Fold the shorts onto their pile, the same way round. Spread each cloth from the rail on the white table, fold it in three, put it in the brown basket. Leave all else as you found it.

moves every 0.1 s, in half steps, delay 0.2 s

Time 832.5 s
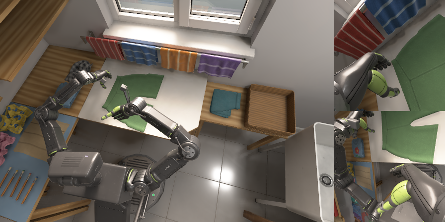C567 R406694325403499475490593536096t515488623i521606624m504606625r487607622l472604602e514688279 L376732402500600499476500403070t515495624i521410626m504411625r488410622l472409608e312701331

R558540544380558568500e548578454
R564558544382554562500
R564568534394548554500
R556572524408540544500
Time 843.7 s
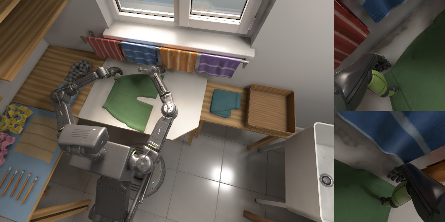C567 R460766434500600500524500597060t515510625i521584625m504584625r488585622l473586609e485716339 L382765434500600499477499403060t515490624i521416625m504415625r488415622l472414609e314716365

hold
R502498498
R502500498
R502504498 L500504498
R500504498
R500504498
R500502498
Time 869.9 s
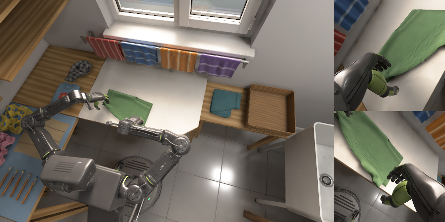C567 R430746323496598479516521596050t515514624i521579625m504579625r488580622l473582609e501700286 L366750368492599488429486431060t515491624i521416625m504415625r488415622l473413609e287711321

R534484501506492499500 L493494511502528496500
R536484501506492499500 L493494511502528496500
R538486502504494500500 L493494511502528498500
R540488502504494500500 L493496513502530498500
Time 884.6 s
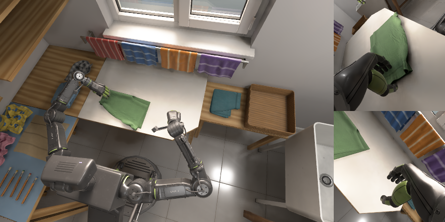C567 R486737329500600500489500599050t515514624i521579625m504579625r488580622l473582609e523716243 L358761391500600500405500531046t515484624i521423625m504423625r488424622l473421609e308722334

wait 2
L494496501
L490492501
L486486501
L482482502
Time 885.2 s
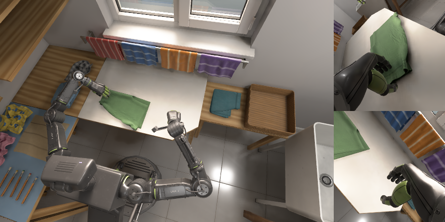C567 R486737329500600500489500599050t515514624i521579625m504579625r488580622l473582609e523716243 L357761391500600500405500531046t515483625i520423625m504423625r488422622l473421609e308722334

L484478501497498494500
L488476501495498486500
L490478501495500484500
L492482501495500484500
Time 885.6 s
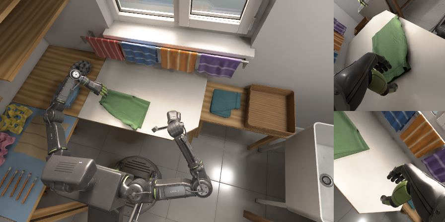C567 R486737329500600500489500599050t515514624i521579625m504579625r488580622l473582609e523716243 L355756392505600499405505530046t515483625i520423625m504423625r488422622l473421609e307721334

L494484501497500488500
L496488498497500492500
L500492498
hold
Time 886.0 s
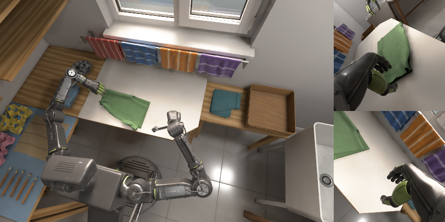C567 R486737329500600500489500599050t515514624i521579625m504579625r488580622l473582609e523716243 L354754392513599496406514530046t515483625i520423625m504423625r488422622l473421609e308721334

hold
hold
L508506495500498498500
L515514493500498496500
L515520493499496494500
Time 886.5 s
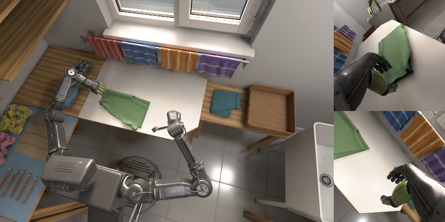C567 R486737329500600500489500599050t515514624i521579625m504579625r488580622l473582609e523716243 L354753392515599495406515530046t515483625i520423625m504423625r488422622l473421609e308722334

L512520495499496494500
L506520495
L504520498
L500524498e498508498
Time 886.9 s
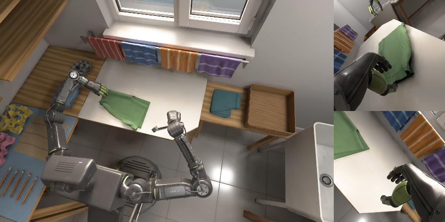C567 R486737329500600500489500599050t515514624i521579625m504579625r488580622l473582609e523716243 L357758391518598495406519527046t515483625i520423625m504423625r488422622l473421609e306726333

L500524498e498506498
Le500504500
L500502498
L500498498
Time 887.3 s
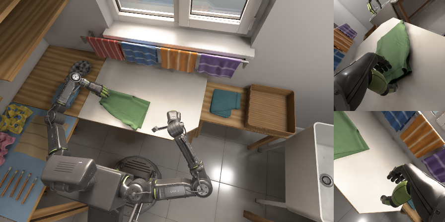C567 R486737329500600500489500599050t515514624i521579625m504579625r488580622l473582609e523715243 L358763391518598495406519527046t515483625i520423625m504423625r488422622l473421609e305727333

hold
hold
L500500498
L500504498
L500506498
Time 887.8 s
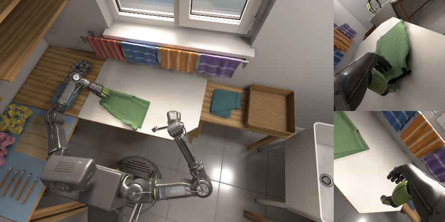C567 R486737329500600500489500599050t515514624i521579625m504579625r488580622l473582609e523715243 L358763391518598495406519527046t515483625i520423625m504423625r488422622l473421609e305727333

L500506498
hold
hold
hold
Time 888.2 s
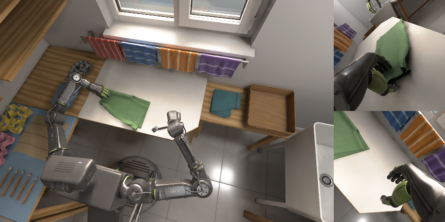C567 R486737329500600500489500599050t515514624i521579625m504579625r488580622l473582609e523715243 L358764391518598495406519527045t515483624i520423625m504423625r488422622l473421609e305727333

L500506498498500498500
hold
Lt501500500
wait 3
L500506498500500502500
L502506498503500506500
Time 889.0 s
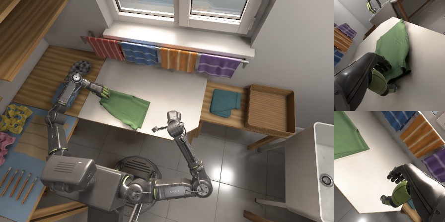C567 R486737329500600500489500599050t515514624i521579625m504579625r488580622l473582609e523715243 L358764391518598495406519527046t515484624i520423625m504423625r488422622l473421609e306728333

L502508496503500508500
L502508496503500510500
L502506498501500508500t501499500
hold
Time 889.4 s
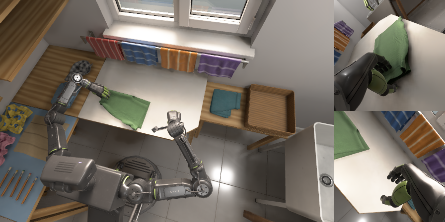C567 R486737329500600500489500599050t515514624i521579625m504579625r488580622l473582609e523715243 L358765391512599497405512527046t515483624i520423625m504423625r488422622l473421609e305727333

hold
L498504498
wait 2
Lt500495500i501504500m500505500r500505500l500506500
L498504498500500498500
Li500505500m500505500r500505500l500506500
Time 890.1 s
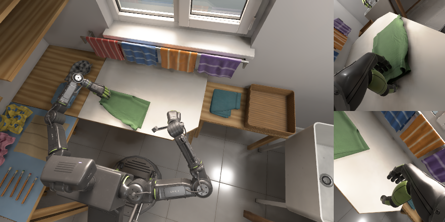C567 R486737329500600500489500599050t515514624i521579625m504579625r488580622l473582609e523715243 L358765391510599497404511527046t515484624i520423625m504423625r488422622l473421609e306726334

L498504498500498496500t500496500i500504500m500505500r500505500l500505500
Lt500496500i500504500m500505500r500505500l500505500
L500504498497500494500t500496500i500505500m500505500r500505500l500505500
Lt501495500i500504500m500505500r500505500l500505500
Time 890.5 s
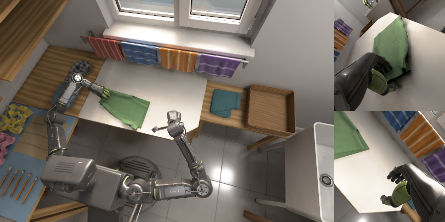C567 R486737329500600500489500599050t515514624i521579625m504579625r488580622l473582609e523715243 L358765391512599497404512527036t514480624i521429625m504430625r488430622l472430609e305727333

L500506498497500494500t501495500i500505500m500505500r500505500l500505500
L498506498497500494500t500495500i500505500m500506500r500505500l500505500
L498506500497500492500t500495500i500505500m500506500r500505500l500505500
L498506500497500492500t500495500i500505500m500506499r500505500l500505500
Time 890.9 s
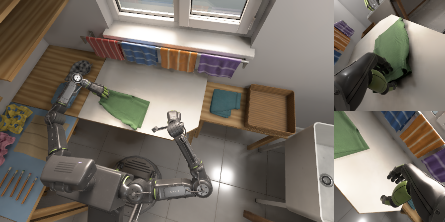C567 R486737329500600500489500599050t515514624i521579625m504579625r488580622l473582609e523715243 L358764391515599496405516527027t515477624i521434625m504435626r488436622l472436609e305727333

L498508498497500492500t500494500i500505500m500507499r500506500l500505500
L498508498497500490500t500494500i500505500m500506499r500506500l500505500
L498508498497500488500t500494500i500505500m500506500r500506500l500505500
L498508498497500486500t500494500i500505500m500506500r500506500l501505500
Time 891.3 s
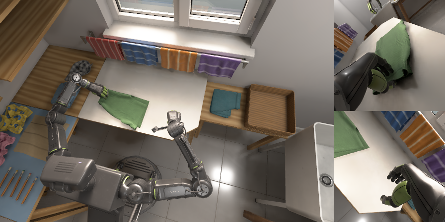C567 R486737329500600500489500599050t515514624i521579625m504579625r488580622l473582609e523715243 L358764391521598494406522526016t515472624i521440626m504441626r488443622l472442609e306729333

L498508498495500486500t500495500i500506500m500506500r500506500l501505500
L498508500495500488500t500495500i500506500m501507499r500506499l500505500
L500506500497500492500t500495500i500506500m501508499r500505499l500504500
L500506498t500494500i500507499m500508499
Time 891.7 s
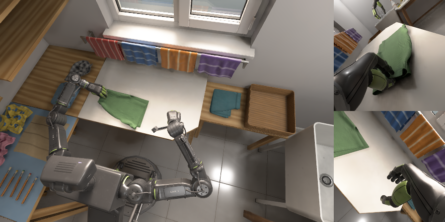C567 R486737329500600500489500599050t515514624i521579625m504579625r488580622l473582609e523715243 L358764391530595491409531526005t515466624i521446626m504446627r487450622l472449609e306731333

Lt500493499i500507498
L500508498t502480493i499512495m501508495
Lt505464482i497520490m502513492
Lt507453471i496526485m502517490
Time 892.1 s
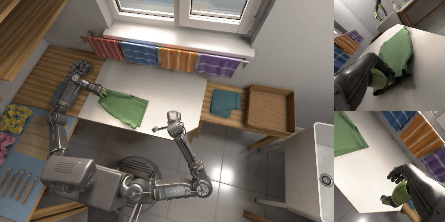C567 R486737329500600500489500599050t515514624i521579625m504579625r488580622l473582609e523715243 L358764391532594491409533526000t515464625i522451625m503449627r487453621l472451609e306731333

Lm501516491
hold
hold
L500494498500500504500
L500488498503502508500
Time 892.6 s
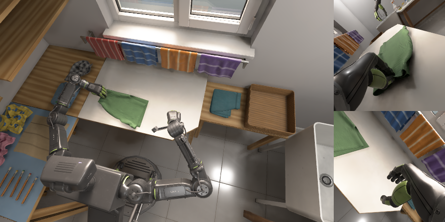C567 R486737329500600500489500599050t515514624i521579625m504579625r488580622l473582609e523715243 L358764391532594491409533526000t514461624i521451625m504450626r487453621l472451609e306731333

L502478498503502512500
L506466497503502516500
L510460495506502518500
L513458493506502518500
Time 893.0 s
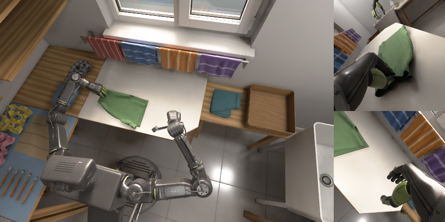C567 R486737329500600500489500599050t515514624i521579625m504579625r488580622l473582609e523715243 L359760391523597493407524528000t514461624i521451625m504450626r487453621l472451609e307727334

L519458490506502518500
L523460490508504517500
L525464490506504518500
L525470490505502516500
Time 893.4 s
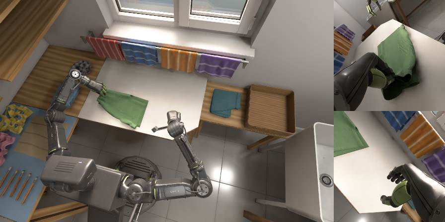C567 R486737329500600500489500599050t515514624i521579625m504579625r488580622l473582609e523715243 L362752389510599497405510530000t514461624i521451625m504450626r487453621l472451609e308721335

L521476490505502512500
L515482493503502508500
L506490495
hold
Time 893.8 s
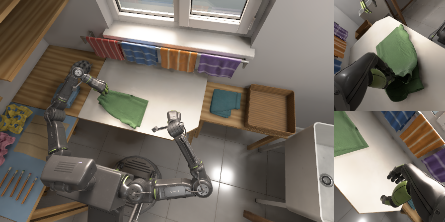C567 R486737329500600500489500599050t515514624i521579625m504579625r488580622l473582609e523715243 L366747388501600500405501532000t514461624i521451625m504450626r487453621l472451609e311718335

hold
hold
L494502501500500498500
L486508503499498494500
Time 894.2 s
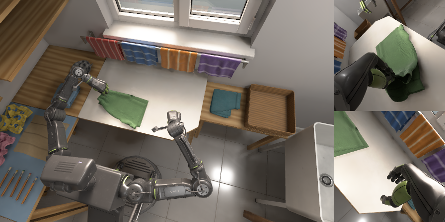C567 R486737329500600500489500599050t515514624i521579625m504579625r488580622l473582609e523715243 L367747387500600500405500532000t514461624i521451625m504450626r487453621l472451609e312717336

L478514506497498490500e487510495
L474518506497498488500e486512495
L472524507497496486500e484516497
L470528507497496484500
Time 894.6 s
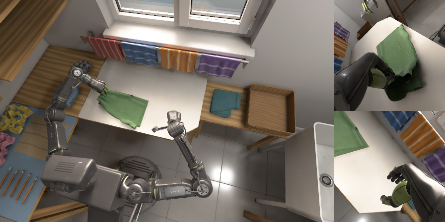C567 R486737329500600500489500599050t515514624i521579625m504579625r488580622l473582609e523716243 L363750389506600498405507531000t514461624i521451625m504450626r487453621l472451609e309719335

L470530507495496484500
L474530506495498486500
L480530506497498488500
L484528503497498488500
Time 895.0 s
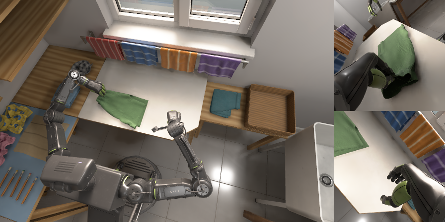C567 R486737329500600500489500599050t515514624i521579625m504579625r488580622l473582609e523715243 L358756390516599495406517528000t514461624i521451625m504450626r487453621l472451609e306723334

L486522501497498492500
L490514501499498494500
L496506500
hold
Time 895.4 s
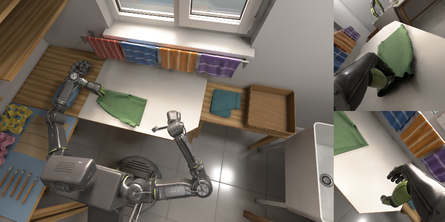C567 R486737329500600500489500599050t515514624i521579625m504579625r488580622l473582609e523715243 L355762391524597493407525526000t514461624i521451625m504450626r487453621l472451609e305728333

hold
L500500498
Lt507458474i497525486m501515491
Lt505471485i498514493m500505495r499492502l498493502
Lt502501498i500489500m500485499r499481502l497482502
Lt500524501i500471501m500470501r499473501l500470500
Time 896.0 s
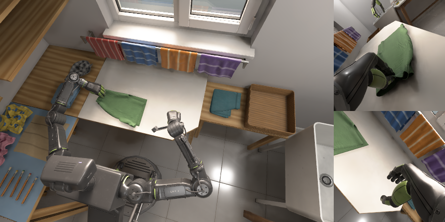C567 R486737329500600500489500599050t515514624i521579625m504579625r488580622l473582609e523715243 L355762392525597493407526526000t514461624i522451625m504450626r487452622l472450610e305729333

Lt500529501i499474500m501475500r500475500
Lt500526501i498478499m500483499r501486499
Lt500509500i499492499m500495499r501493499l501494499
hold
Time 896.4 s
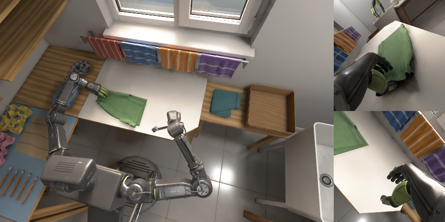C567 R486737329500600500489500599050t515514624i521579625m504579625r488580622l473582609e523715243 L355762392525597493407526526047t515485624i521423625m504422626r487423623l472421610e305729333

hold
Lt500499500i500501500
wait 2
L494492499500500502500t500512500i500488500m500488500r500488500l501490499
L488486501500500504500t500519500i500481500m500481500r500481500l500484496
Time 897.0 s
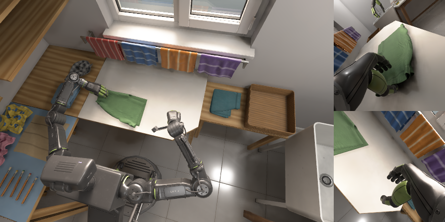C567 R486737329500600500489500599050t515514624i521579625m504579625r488580622l473582609e523715243 L355762392525597493407526526050t515486624i521421625m504420626r487420622l472418609e305729333

L484480503501500506500
L484476501503500510500l500493497
L488474499507500511500
L496472496511500511500
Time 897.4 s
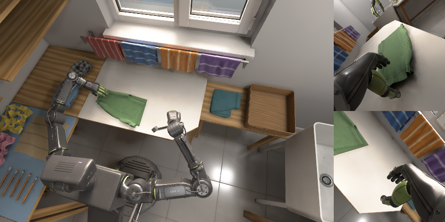C567 R486737329500600500489500599050t515514624i521579625m504579625r488580622l473582609e523715243 L352759392520598494406521526087t515504624i521402625m504402626r487402622l473405607e306726334

L505472493515500511500
L511474489519498512500
L517478486519498510500
L521482486517498508500
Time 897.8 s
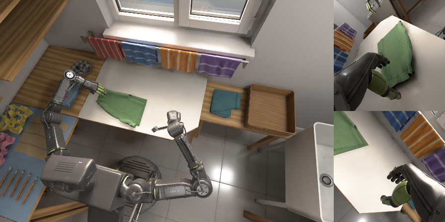C567 R486737329500600500489500599050t515514624i521579625m504579625r488580622l473582609e523715243 L353754392511599505404509527088t515505624i521402625m504401626r487401622l472401605e301722331

L521486488515500507500e485484491
L517490490511500505500e491490495
L509492493e496498496
L502496498
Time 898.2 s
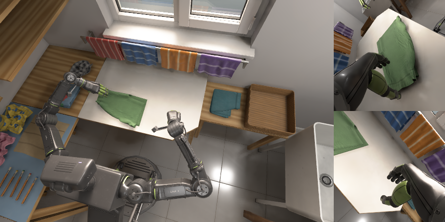C567 R486737329500600500489500599050t515514624i521579625m504579625r488580622l473582609e523716243 L357751390505599516404500527088t515505624i521402625m504401626r487401622l472401605e297720329

hold
hold
L505502493
L513506491
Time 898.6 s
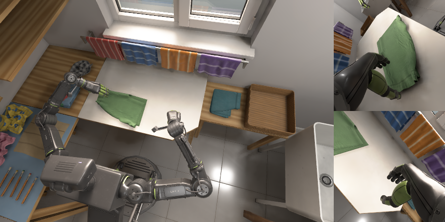C567 R486737329500600500489500599050t515514624i521579625m504579625r488580622l473582609e523715243 L357751390505599516404500527088t515505624i521402625m504401626r487401622l472401605e297720329

L519512488502498500500
L523518486502496500500
L519524486500496500500
L515528489500496500500
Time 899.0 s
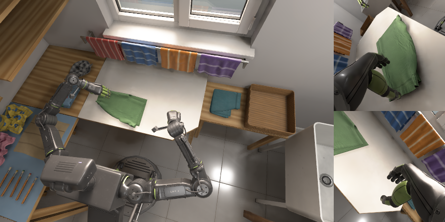C567 R486737329500600500489500599050t515514624i521579625m504579625r488580622l473582609e523715243 L361754388504598517403500525088t515505624i521402625m504401626r487401622l472401605e296722329

L511530491
L505530493
L502522498
L500516498
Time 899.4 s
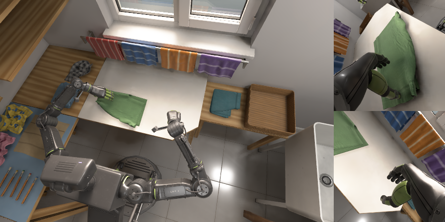C567 R486737329500600500489500599050t515514624i521579625m504579625r488580622l473582609e523715243 L364760386504598517403500524088t515505624i521402625m504401626r487401622l472401605e296724328

L500508498
hold
hold
hold
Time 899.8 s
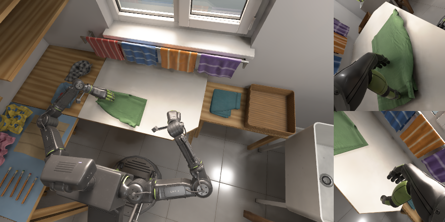C567 R486737329500600500489500599050t515514624i521579625m504579625r488580622l473582609e523715243 L364763386504598517403500524088t515505624i521402625m504401626r487401622l472401605e295726328

L500502498
L500506500
L498508500
L500508500
L500506500
L500508500
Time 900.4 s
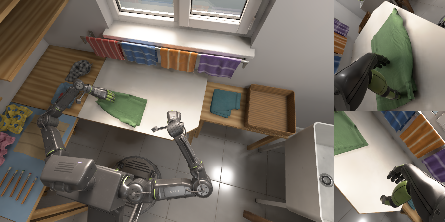C567 R486737329500600500489500599050t515514624i521579625m504579625r488580622l473582609e523715243 L364765386504598517403500524089t515505624i521402625m504401626r487401622l472401605e296727328

Lt500499500
L498508500
hold
Lm500501499
L500510500i500500501
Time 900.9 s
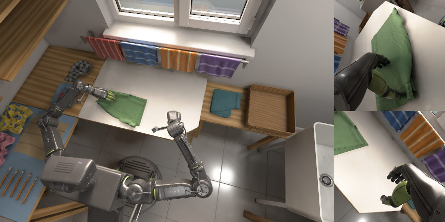C567 R486737328500600500489500599050t515514624i521579625m504579625r488580622l473582609e523715243 L364765386505598517403501524089t515505624i521401625m504401625r487401622l472401605e296727328

hold
Lt500498501i501501501
L498510500i501501500
Lm500500501
hold
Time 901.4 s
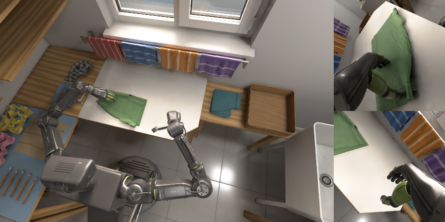C567 R486737328500600500489500599050t515514624i521579625m504579625r488580622l473582609e523715243 L364765386505598517403501524089t515505624i521402626m504402625r487401622l472401605e296727328

Lt500495500i500505500m500506501r500504500l500504502
Lt500496500m500505500
Lt500496500l500504502
Lt500495500i500506500m500505500r500504500l500504502
Lt500494500i500507500m500505500l500504502
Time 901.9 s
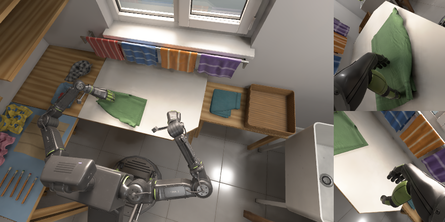C567 R486737328500600500489500599050t515514624i521579625m504579625r488580622l473582609e523715243 L364765386505598517403501524085t515504624i521403625m504405625r487405622l472405607e296727328

Lm500505500r500504500l500504501
Lt501494500i500508501m500505500r500504500l501504501
L496512500t501494500i500509501m500505500r500504500l500504500
Lt501493500m500505500r500504500l500502500
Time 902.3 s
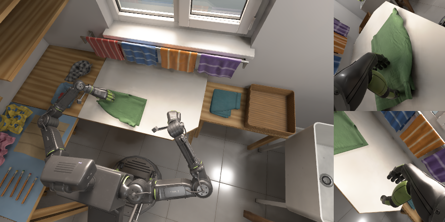C567 R486737328500600500489500599050t515514624i521579625m504579625r488580622l473582609e523715243 L364765386505598517403501524078t514500624i521405624m504409625r487409622l472411609e296727328

Lt501493501m500505500r500504500l499499499
Lt501493501m500505500r500504500
Lm500505500r500504500l499497498
Lm500505500r500505500l499497498
